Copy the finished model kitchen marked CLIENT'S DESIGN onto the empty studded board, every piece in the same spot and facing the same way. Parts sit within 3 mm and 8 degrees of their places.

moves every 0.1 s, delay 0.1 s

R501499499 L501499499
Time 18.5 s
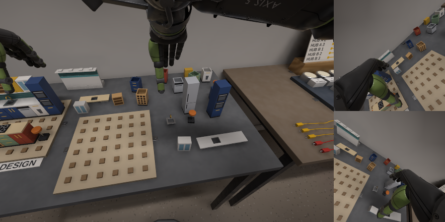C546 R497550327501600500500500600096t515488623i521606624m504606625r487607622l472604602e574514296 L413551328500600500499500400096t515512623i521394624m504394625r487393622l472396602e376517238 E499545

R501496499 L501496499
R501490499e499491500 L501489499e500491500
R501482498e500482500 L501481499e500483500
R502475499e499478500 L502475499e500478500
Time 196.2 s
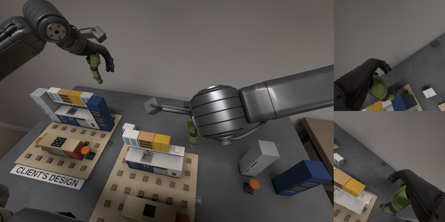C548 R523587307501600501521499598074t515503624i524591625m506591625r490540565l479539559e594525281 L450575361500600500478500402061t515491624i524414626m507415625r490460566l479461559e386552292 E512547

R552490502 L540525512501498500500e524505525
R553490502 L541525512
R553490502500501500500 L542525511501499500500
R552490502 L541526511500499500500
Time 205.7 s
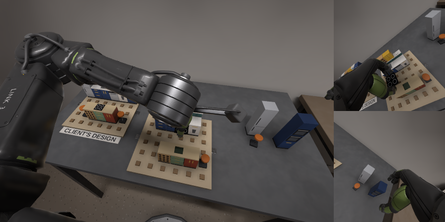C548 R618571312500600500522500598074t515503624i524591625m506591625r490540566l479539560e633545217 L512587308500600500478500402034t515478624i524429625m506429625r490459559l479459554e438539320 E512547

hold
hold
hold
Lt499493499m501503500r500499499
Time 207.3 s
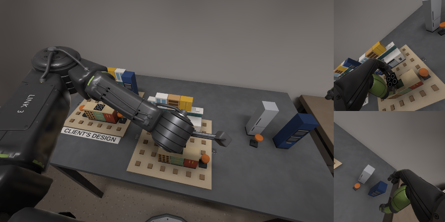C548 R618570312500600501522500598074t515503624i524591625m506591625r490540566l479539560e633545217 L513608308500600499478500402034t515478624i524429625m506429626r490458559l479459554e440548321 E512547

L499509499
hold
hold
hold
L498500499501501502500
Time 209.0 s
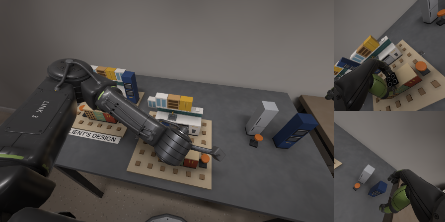C548 R618570312500600501522499598074t515503624i524591625m506591625r490540566l479539560e633545217 L513618308497600501475500403034t515478624i524429625m506429626r490458559l479459554e442554322 E512547

hold
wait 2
L498499499t500495499i499502500m500502499
L498498499t500499500i500501500m500501500
Lt500501500i500499500m500499500
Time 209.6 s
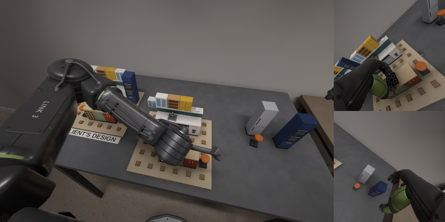C548 R618570312500600501522499598074t515503624i524591625m506591625r490540566l479539560e633545217 L513618308497600501475500403035t515478624i524429625m506429626r490458559l479459554e442554322 E512547

Lt500504500i500497500m500497500
Lt500505500i500494500m500493500
Lt500505500r500500502l500500502
Lt500503500l500500503
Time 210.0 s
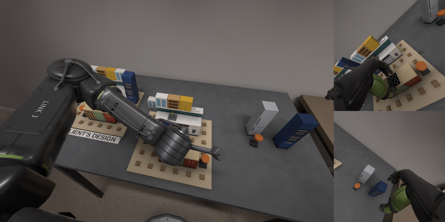C548 R618570312500600501522499598074t515503624i524591625m506591625r490540566l479539560e633545217 L513617308497600501475500403041t515482624i524425625m506425626r490458559l479459554e442554322 E512547

L499497499t500504500i500496500m500496500
L499486499t500504500i500495500m500496499r500500502
L498474501t500504500l500500502
L497462507r500500502
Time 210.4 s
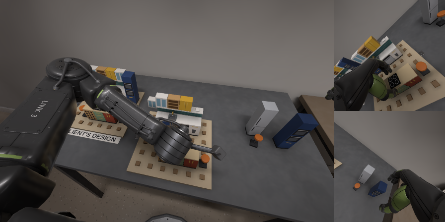C548 R618570312500600501522499598074t515503624i524591625m506591625r490540566l479539560e633545217 L513615308497600501475500403052t515487625i524420625m506419626r490458561l478459556e442552322 E512547

L494455513499500500500r499500502e483472496
L490457524l500501501e475472493
L486464534500500499500r500500502
L484473541
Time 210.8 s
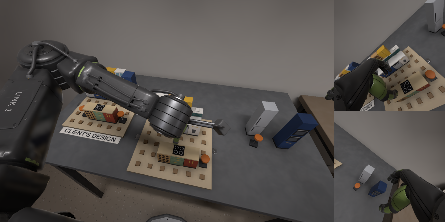C548 R618570312500600501522499598074t515503624i524591625m506591625r490540566l479539560e633545217 L510598315496600501475500403056t515489625i524418625m506418625r490458563l478460558e434541320 E512547

L482480545500501499500r500501501l501501501
L481488547r500501501
L481492548500501499500
L481495548r500501501e483503494
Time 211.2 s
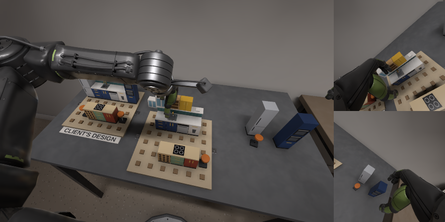C548 R618570312500600501522499598074t515503624i524591625m506591625r490540566l479539560e633545217 L504589334497600500474499403056t515489625i524418625m506418625r490459565l479461559e421540316 E512547

L481495548501500499500e487502495
L481495548501500498500e492504497
L480497548e494505498
L480500548501501499500e498506500
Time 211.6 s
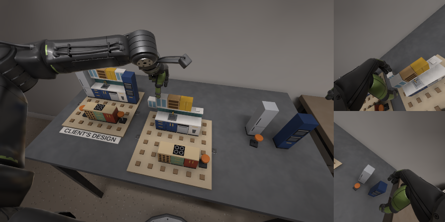C548 R618570312500600501522499598074t515503624i524591625m506591625r490540566l479539560e633545217 L497587356498600500474499404056t515489625i524418625m506418625r490460566l479461560e415541314 E512547

L481506547e502508502
L482516543e506510504
L484527538
L488537530
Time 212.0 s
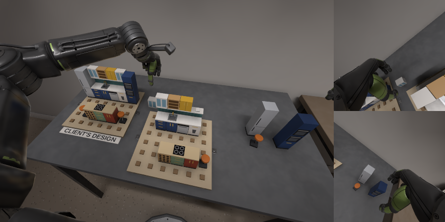C548 R618570312500600501522499598074t515503624i524591625m506591625r490540566l479539560e633545217 L490590377499600500473499404056t515489625i524418625m506418625r490460566l479461560e416544315 E512547

L492544520
L495549511
L497548504
L499539500e506517502
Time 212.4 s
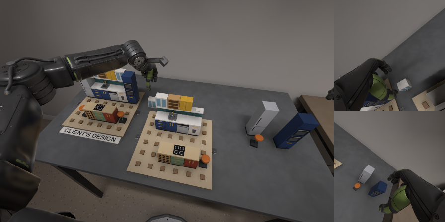C548 R618570312500600501522499598074t515503624i524591625m506591625r490540566l479539560e633545217 L486608388499600500473499404056t515489625i524418625m506418625r490460566l479461560e418554316 E512547

L499527499e503510500
L499513498
L499504498
hold
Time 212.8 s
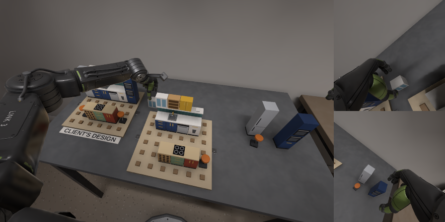C548 R618570312500600501522500598074t515503624i524591625m506591625r490540566l479539560e633545216 L486621388500600500473500404056t515489625i524418625m506418625r490460566l479461560e419559316 E512547

hold
L500508499500502499500t500495500i500505500m500505500
L500517498501503499500
L499519498t500495500i500505500m500505500
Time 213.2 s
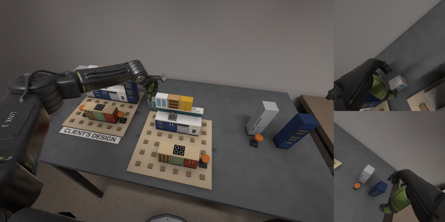C548 R618570312500600501522499598074t515503624i524591625m506591625r490540566l479539560e633545217 L487624388500600500471500404052t515487625i524420626m506420625r490460566l479461560e420560316 E512547

L498516499i500501500m500501500
L499512499t500495500i500503500m500502500r500499498l500500498
L499507499t500499500i500502500m500501500r500499500l501500500
L499503499t500495499i500504499m500503499r500500498l500500499
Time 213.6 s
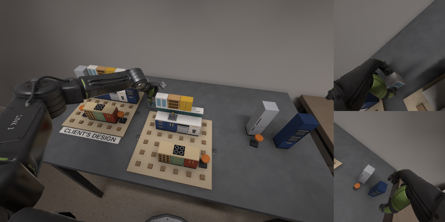C548 R618570312500600501522499598074t515503624i524591625m506591625r490540566l479539560e633545217 L487631388501600501470501405043t515482625i524424626m506423625r490460565l479461559e420564316 E512547

Lt500501500i500499500m500500501r500500501l500500501
Lm500499500
hold
Lt500494500i500506500m500506500
Lt500488500i500512500m500512500
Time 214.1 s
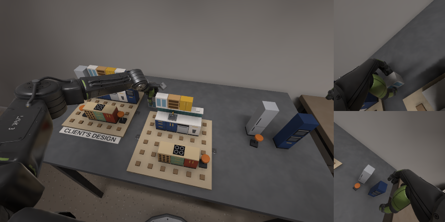C548 R618570312500600501522499598074t515503624i524591625m506591625r490540566l479539560e633545217 L487632388501600501470501405043t515482625i524424625m506424625r490459566l479461559e420565316 E512547

Lt500488500i500512500
Lt500497499i500502499m500501499
Lt501492498i499502499m500501499r500500498l500500499
Lt502485496i499505498m500504498r500500497l501500497
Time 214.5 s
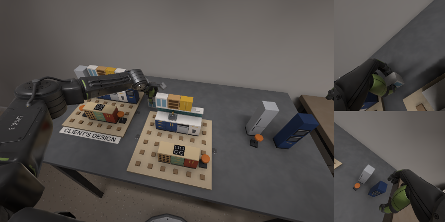C548 R618570312500600501522499598074t515503624i524591625m506591625r490540566l479539560e633545217 L487631388501600501470501405028t515475625i524432625m506432625r490459566l479461559e420565316 E512547

Lt502484495i499508498m500507497
Lt501484496i499510498m499509498r500500497l501499497
Lr500500497l501499497
hold
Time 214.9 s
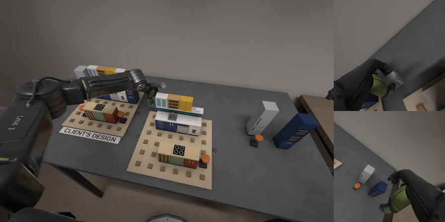C548 R618570312500600501522499598074t515503624i524591625m506591625r490540566l479539560e633545217 L487632388501600501470501405025t515472624i524432625m506432625r490459562l479460556e420565316 E512547

Lr500500497l500500498
L499497499
L501487499i499508498m500507497r500499497l500500498
L505475498
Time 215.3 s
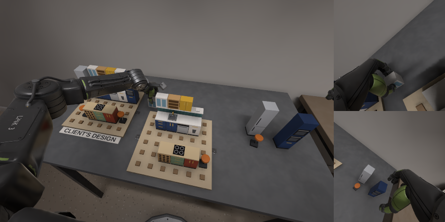C548 R618570312500600501522499598074t515503624i524591625m506591625r490540566l479539560e633545217 L487631388501600501470501405025t515473624i524433625m506433625r490460559l479460553e420565316 E512547

L517468495
L528465492t501483495r499499498l500499499e515482507
L536464490499499500500
L538465488
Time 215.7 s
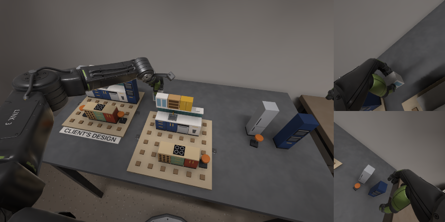C548 R618570312500600501522499598074t515503624i524591625m506591625r490540566l479539560e633545217 L496617386501600501470501404025t515473624i524433625m506433625r490458557l479459552e423559318 E512547

L537467486500499500500
L535466484500498500500
L534466481e524481504
L532466478500499500500
